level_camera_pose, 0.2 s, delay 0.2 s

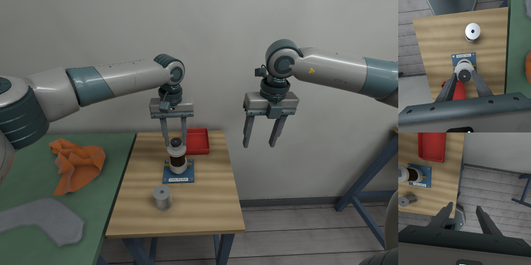R 187 407 441, -1 100 0, 100 1 4, 72. L -83 457 500, 0 100 0, -100 0 -9, 48. Base. Head -22 39. Camera 623, 0 64 77, 100 0 0
R547602360499600500600501504072 L479614375500600500400500491048 B500500500 E500500

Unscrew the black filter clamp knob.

L479614375500600500407500536026
